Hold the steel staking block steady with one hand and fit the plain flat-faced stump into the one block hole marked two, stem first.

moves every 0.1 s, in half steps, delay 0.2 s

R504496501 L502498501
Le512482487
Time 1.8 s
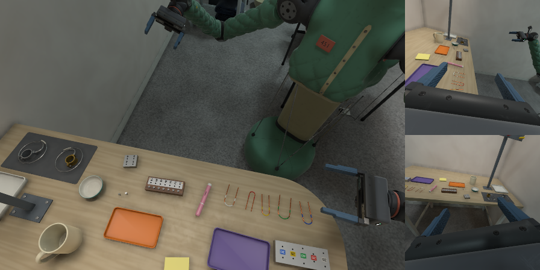C558 R454616431466525409411461523110e528684561 L575631290408517535534496594110e722696302

Le538454472
Le553436464
Le553428462
Le551426463
Le544426465
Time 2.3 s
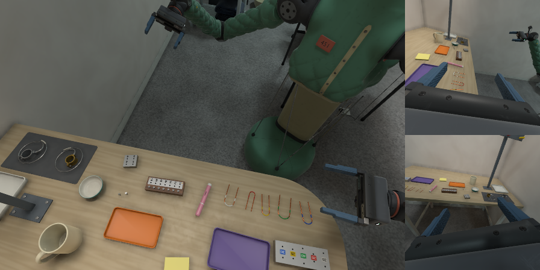C558 R454616431466525409411461523110e528684561 L575631290408517535534496594110e729688297

Le539426468
Le534426469
Le529430473
Le524430474
Le522432475
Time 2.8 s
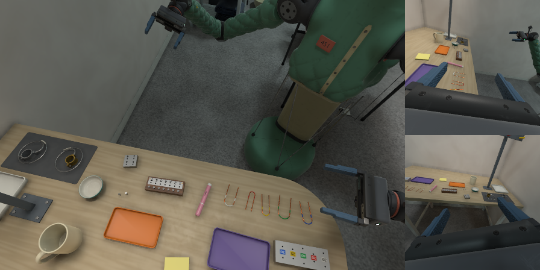C558 R455616431466525409411461523110e528684561 L575631290408517535534495594110e742667288

Le517438478
Le512440481
Le510446482
Le507448483
Le506452485
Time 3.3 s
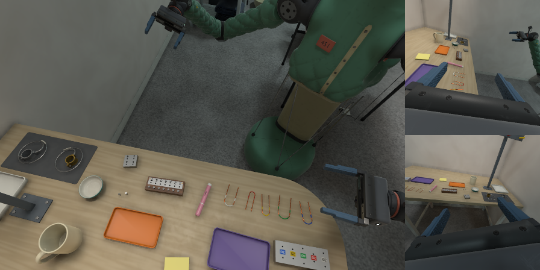C558 R455616431466525409411461523110e528683561 L575631290408517535534495594110e748648282

Le504454487
Le503460489
Le501466490
Le497470491
Le498470491
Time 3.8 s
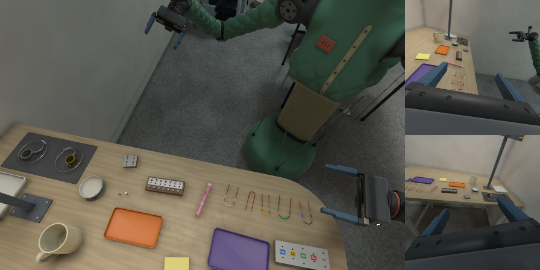C558 R455616431466525409411461523110e528684561 L575631290408517535534495594110e751634279

Le498472491
Le496478493
hold
hold
Le495498496
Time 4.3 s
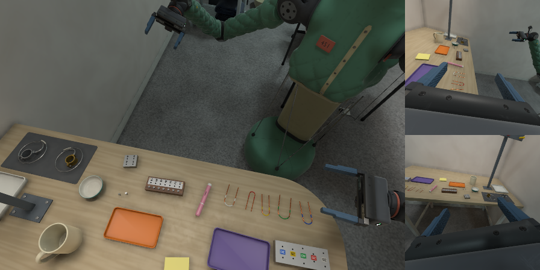C558 R455616431466525409411461523110e528684561 L575631290408517535534496594110e752625277

hold
hold
hold
R496506484503504497500 L484502506499498498500
R491514466504506493500 L464510510497498495500
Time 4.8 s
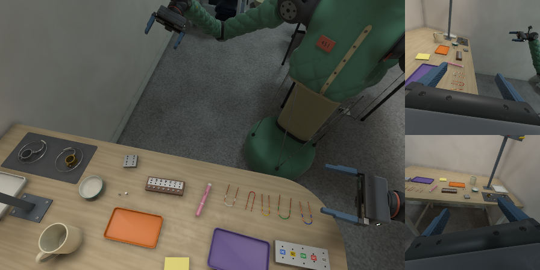C558 R455616431466525409411461523110e528684561 L575631290408517535534495594110e752624277

R484524447507510490500 L441520516498496491500e432534469
R480532435508514488500 L427526520498494487500e419534463
R481536425511514484500 L416528523496492486500
R480538419511516483500 L409528525496492484500
R478536418511516483500 L409528525496492484500
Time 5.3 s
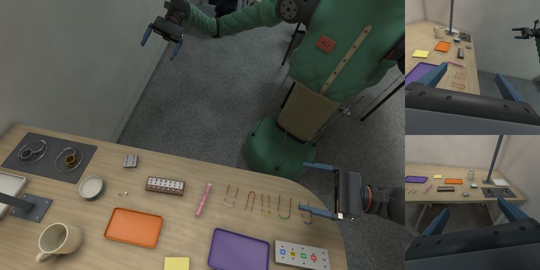C558 R450623418461533414410467529110e519677559 L561636293408525531531495595110e739629271

R481536423511516484500e424452454 L416528523496492486500
R484534428511516484500e429466443 L420526522496492486500
R485530431510514486500 L425524521496492486500
R483530430508514486500 L425524521496492486500
R482534426509514484500 L418528522496492486500
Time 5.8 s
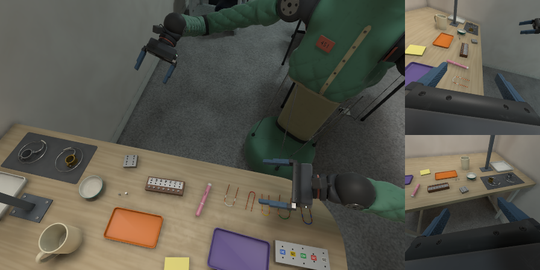C558 R445633399456547423410477538110e500666548 L539643299410537525524494597110e712636262

R481538417511516483500 L412530524496492484500
R481538411511516483500e456520374 L407532526496492484500e370526501
R483538411511516483500e461514378 L405530526496492484500e371518507
R482538413513518483500 L406530528494492484500e371518514
R483540411514518481500 L404530528494492484500e369514519
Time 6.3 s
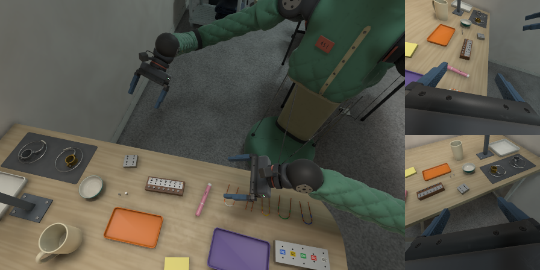C558 R438645375454562436414487550110e488671521 L512653305416551517516495599110e681645261

R482538413512518481500 L405532524496492484500e374508523
R481538411511518483500 L405532526496492484500e372504529
R481540411511518483500 L404532528494492484500
R482538413511518483500 L405530526494492484500
R483538411511518483500 L406530528494490484500
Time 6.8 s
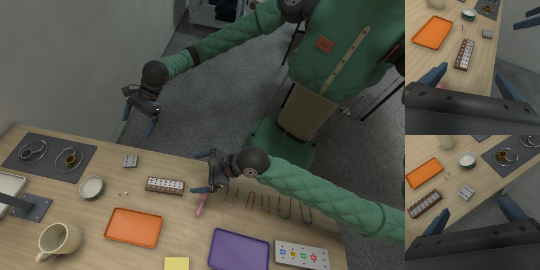C558 R432657351457577452422495562110e482675487 L485663312423564509508496600110e648647266

R483536416511516483500 L409530525496490484500
R488530430511514484500 L425522521496494486500
R491522447507510490500 L445514517497496491500
R497510470504506495500e498484458 L471506508499496496500
R501500490 L493500502
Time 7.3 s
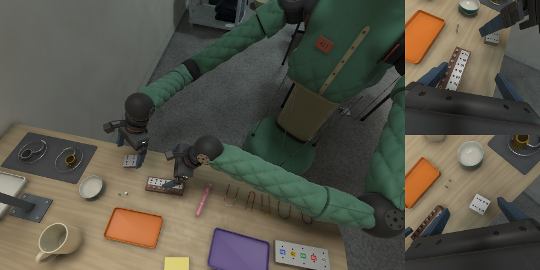C558 R427667330464587466431499572110e482673458 L462670318432574501502500600110e618645277

L503496503500500500500
hold
hold
hold
hold
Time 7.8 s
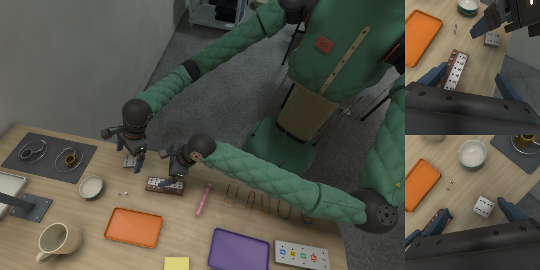C558 R427668326465588468433500574110e481671454 L458672319434575500500500600110e614645279

R504494501 L504494499
R504492501
hold
hold
hold
hold
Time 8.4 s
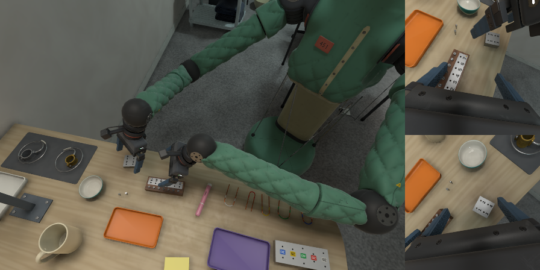C558 R426668327465588468433500574110e481671454 L458672319434575500500500600110e614645279

L502496501
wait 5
R504494499
hold
R504496501
hold
hold
R503496497502494501500
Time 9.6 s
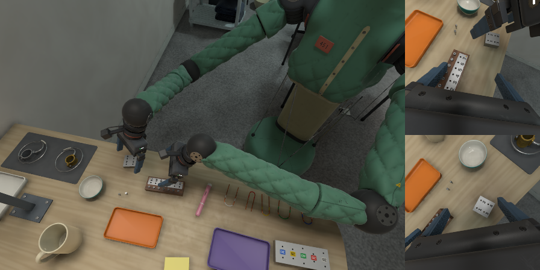C558 R427668327465588468433500574110e481671454 L458671319434575500500500600110e614645279

R502496492504486501492
R502498486506476500500
R503500484510470501487
R505500483510466501500
R503500482510464501494
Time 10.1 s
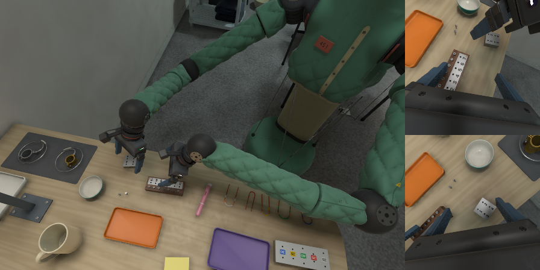C558 R427668324469589467424497565097e480669453 L458671319434575500500500600110e614645279

R503498482510462503500
R503498482510464503494
R503498482510464501500
R503500482512462502495
R503500482512462502500e501482463
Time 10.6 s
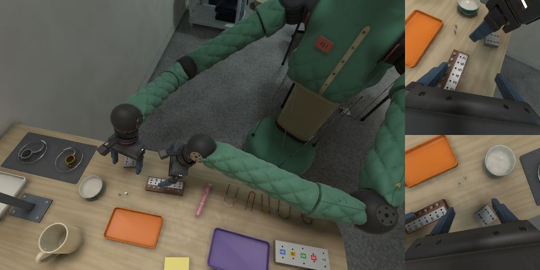C558 R427669320478592468407491535085e477663450 L458671319434575500500500600110e614645279

R503498482510464501494
R503498482510466501500
R503496484510464503495
R505500485510464503500
R503500484510464501494
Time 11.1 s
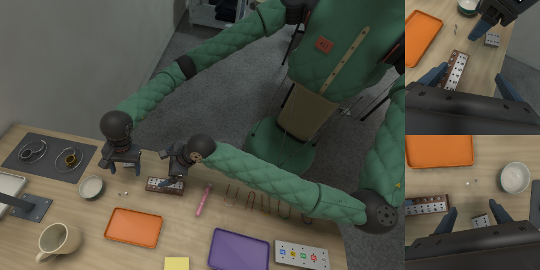C558 R427670315488595472401488500069e476657444 L458671319434575500500500600110e614645279

R503498484512464502500
R503498484510466503494
R503498484510464501500
R502498486512464502495
R503498484511464503500
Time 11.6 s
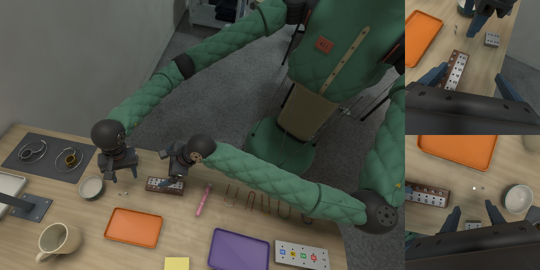C558 R427671310495597478407488466057e475650437 L458671319434575500500500600110e614645279

R503500484510464503494e512478447
R503498484510464501500e515478444
R503498484510464501495
R500498485510464503500
R502500486512464502494
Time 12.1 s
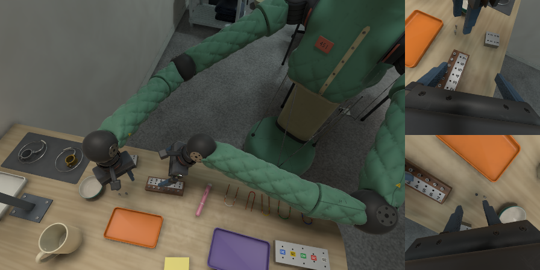C558 R427672306499599487422491438046e476644428 L458671319434575500500500600110e614645279

R500498485512464502500
R500498485510466503497
R502502488508472502500
R502508492506478502500
R503512497504488501500
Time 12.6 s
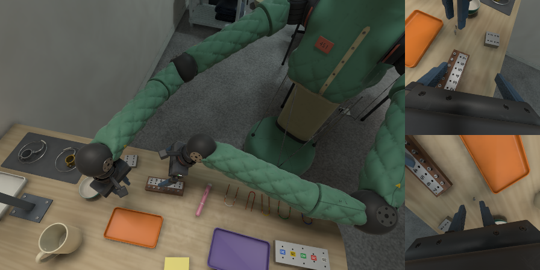C558 R426673302501600497449498414032e478636419 L458671319434575500500500600110e614645279

R502510499
hold
hold
hold
hold
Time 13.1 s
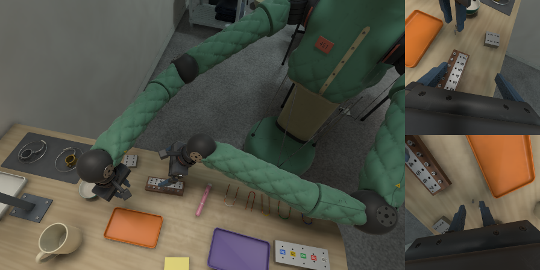C558 R426676301500600500456500410032e479635416 L458671319434575500500500600110e614645279

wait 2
R504502501500500500497
R504508499500500500489
R502516499
R502520499500498500496
R504520501
R504518501
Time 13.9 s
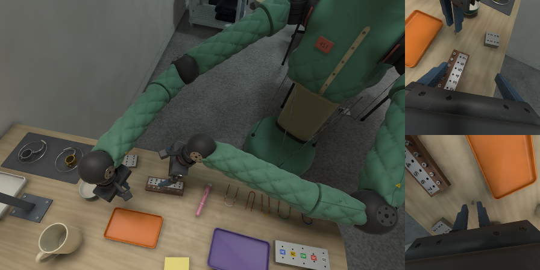C558 R426678301500600500456500410021e479636416 L458671319434575500500500600110e614645279

R502512501
R502504501
R504498501
hold
hold
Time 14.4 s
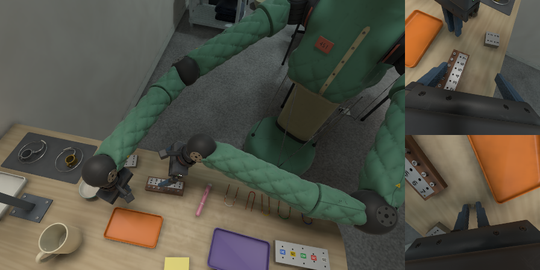C558 R426683301501600500457500410017e480638416 L458671319434575500500500600110e614645279

hold
R502496501499500502483
hold
hold
R504496499
hold
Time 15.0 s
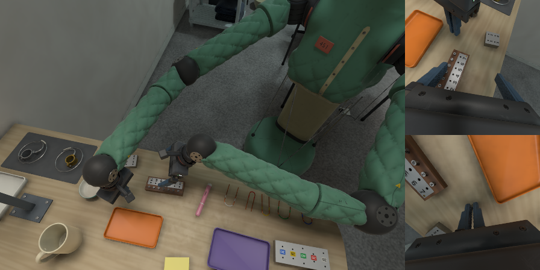C558 R426683301500600500457500410006e480638416 L458671319434575500500500600110e614645279

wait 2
R503488503
R503478505 L501496502
R500464515500502500500e505492485 L492498506499500502500
R498456529500504500500 L480500511499500504500
R495464551501510498500 L458506521500498508500e462510528
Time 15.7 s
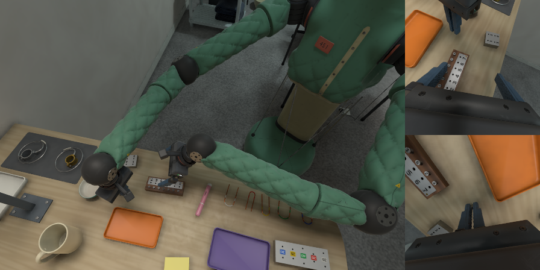C558 R426681301500600500457500410006e479637417 L458671319434575500500500600110e613645279

R490476570501514498500 L440508528500498513500
R486488581500518500500 L429510535500498515500
R485494585500520500500 L427510535500498515500
R490500576501518498500 L429510535499498516500
R493502558501514498500 L434508532497498516500
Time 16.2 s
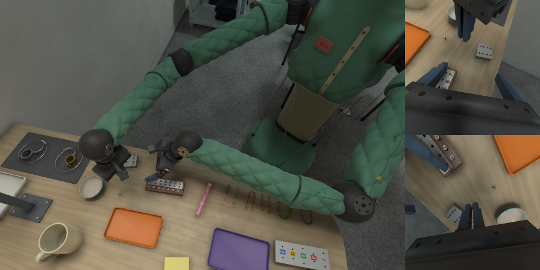C558 R423674318499600500446499416006e473639431 L443674326427569499499500600110e604647286

R499504533 L449506524498498512500
R500504513e507512490 L468500516500498508500
L485498508
R503498503502502501500 L496498505
R504496501 L502498501
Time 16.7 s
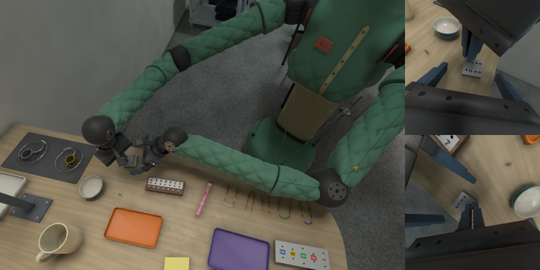C558 R421676329501600500439500421006e471643443 L429677333421561497497501600110e594651297

R504496499499500502500 L504496501
hold
hold
hold
R502496499
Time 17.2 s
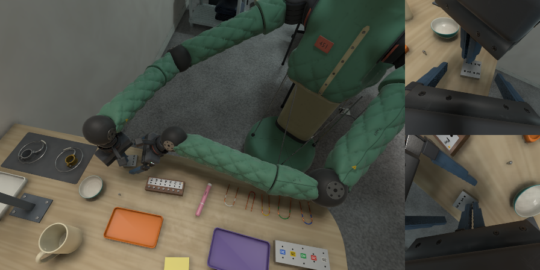C558 R421676329500600500439500421006e471644444 L428677333421561497497501600110e593651298

hold
L504494499
L504494499
hold
hold
hold
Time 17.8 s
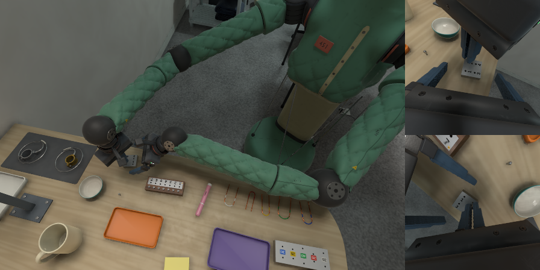C558 R421676329500600500439500421006e471644443 L429677333421561497497501600110e593651298

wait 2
L502500501500500500493
L500506500500500500476
L498512501
L495516503502500501473
L495518503
L496518501499500502493
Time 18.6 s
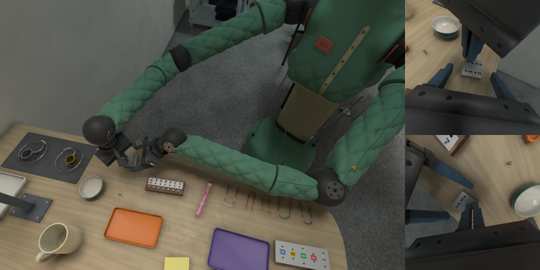C558 R421676329500600500439500421006e471644443 L428678333421561497497501600086e593652298

L498512501499500502500
L499504502
L502500501
hold
hold
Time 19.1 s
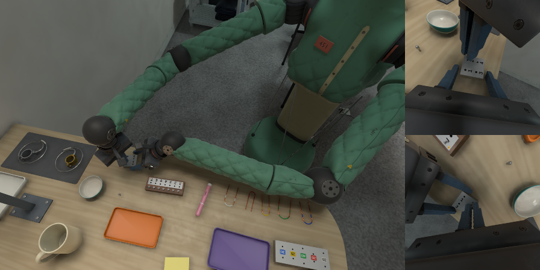C558 R421676329500600500439500421006e471644443 L426683333421561498497500600062e592654300

hold
hold
hold
L501494502
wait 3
L502496499500500500460
L502496501500500500460
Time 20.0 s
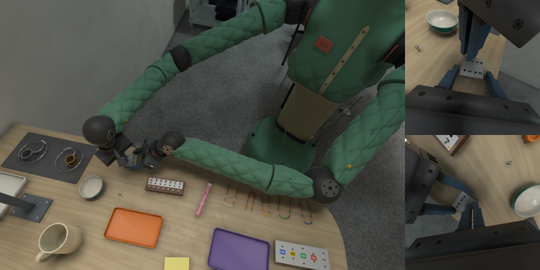C558 R421676329500600500439500421006e471644443 L426683333421561498497500600062e592655301

L504496501500500500460
L504496501500502500490
L504496501500502500490
L504496501500500500490
hold
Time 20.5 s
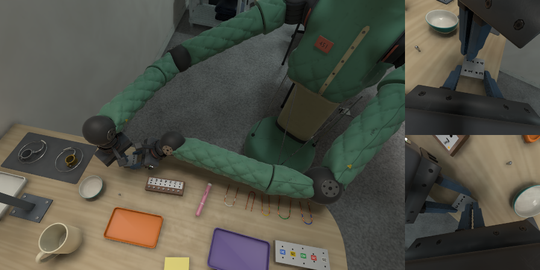C558 R421676329500600500439500421006e471644443 L426683333421561498498500600050e592654301

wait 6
R504500501
R504504501
R502508501
R502506501
R504504501
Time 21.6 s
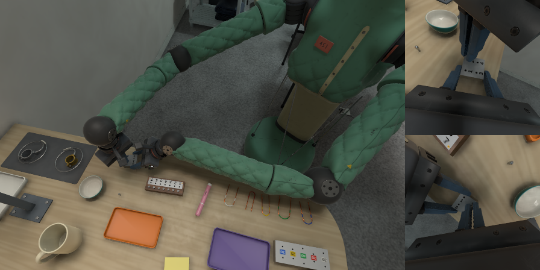C558 R421677329500600500439500421006e471644444 L426683333421561498497500600050e592654301

R504502501
R502502501
hold
R504500501
hold
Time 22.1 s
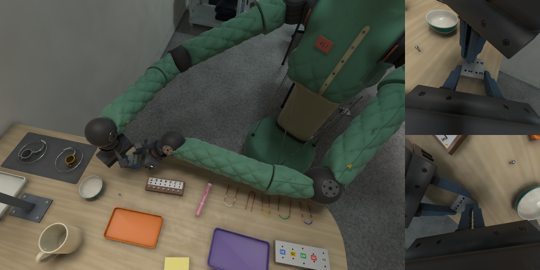C558 R421679329500600500439500421006e471645444 L426683333421561498497500600050e592654301

hold
R502498499
R502500499
R504502499
R504502501
R504502501
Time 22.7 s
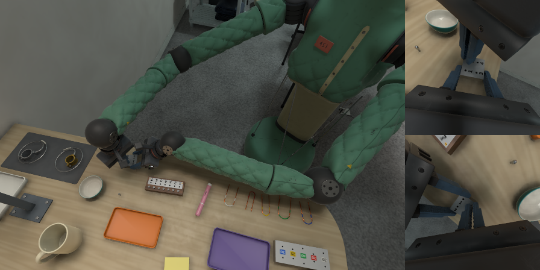C558 R421680329500600500439500421006e471645444 L426683333421561498497500600050e592654301

R502504501
R502506501
R502506501
hold
hold
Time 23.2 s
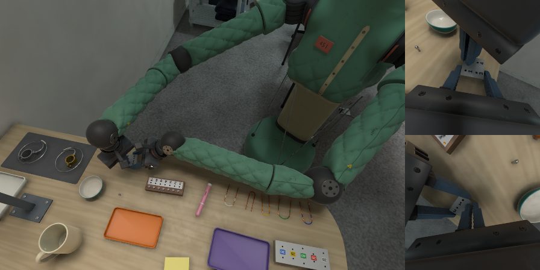C558 R421681329500600500439500421006e472646444 L426683333421561498497500600050e592654301

R504500499
R504498499500500500510
R504498499500500500507
hold
R502496501 L502496501
R502496501
hold
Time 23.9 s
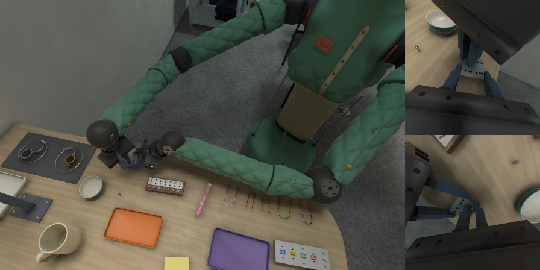C558 R421681329500600500439500421013e472646444 L426683333421561498497500600050e592654301

hold
R504490501
R502482501500500500504
R497470503499500498500
R489460507495500494517 L502496501500500500511
R475450515491500489500
R460444522486500483514 L504496501500500500518
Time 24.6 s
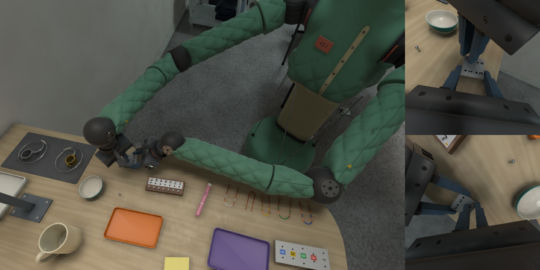C558 R420677329501600499439500421025e471644444 L426683333421561498497500600050e592654301

R450438527485500479500 L506490500
R452440527485500479506 L513482500500500500506
R462452522486500483500 L527464502e506488487
R477468514490500491500 L541446502500500500508e513484477
R492482506 L554430501e524480468
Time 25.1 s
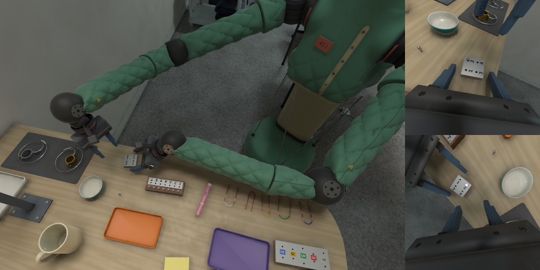C558 R408663336518598487439501421050e468637445 L428681333421561498497500600074e593654300

R499490502 L562428502502500501503
R502496501500500500500 L554438501
L539456501
L520476502
R504496501 L508490502
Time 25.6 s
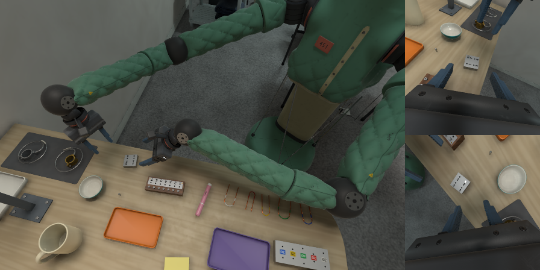C558 R405660337521597484439500421050e468635445 L441665333420560498497500600085e601649290

hold
R504496501
hold
hold
hold
L502496501
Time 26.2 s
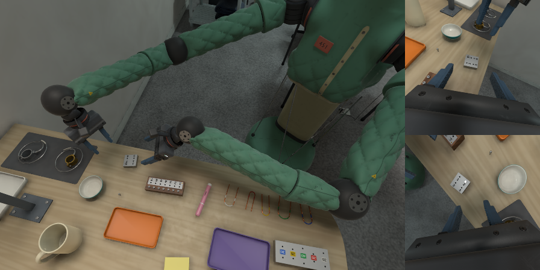C558 R405661337521597484439500421050e468635445 L442663334421561498497499600085e602648288

hold
hold
hold
hold
hold
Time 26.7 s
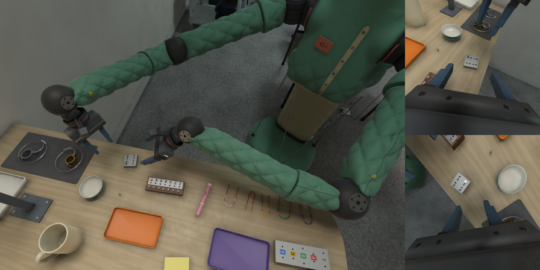C558 R405661337521597484439500421050e468635446 L442663334421561498497499600085e602648288

hold
hold
hold
hold
hold
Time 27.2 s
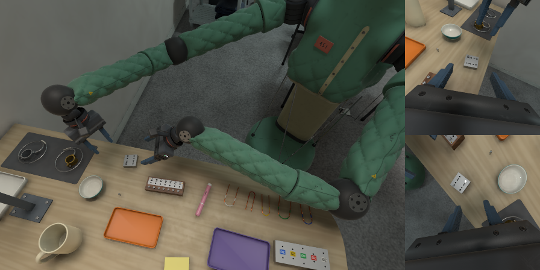C558 R405661337521597484439500421050e468635446 L442663334421561498497499600085e602648288

done
